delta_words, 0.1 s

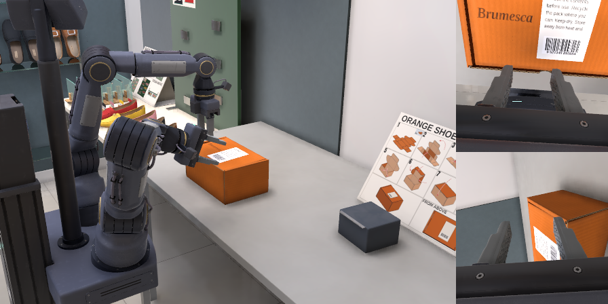R -36 544 1362, 76 43 48, -36 90 -23, 50. L -77 554 1548, 1 100 0, 53 0 -85, 45. Base. Camera 738, 0 37 93, 100 1 0

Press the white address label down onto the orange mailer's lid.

R right 0 L left 45 up 21 away 34 tipaway 0 open 8 B500500500
